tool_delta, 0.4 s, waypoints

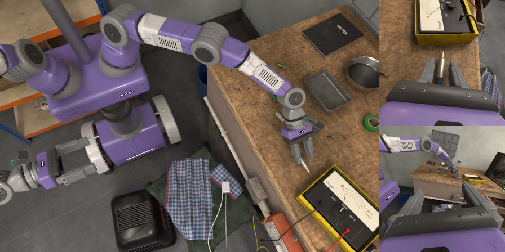R -310 701 222, 90 13 42, 43 -34 -83, 94. L 350 906 269, 29 67 -68, -92 0 -39, 36. Camera 943, -4 92 40, 100 4 0

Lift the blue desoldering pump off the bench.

R500500500 L498501522500500500500
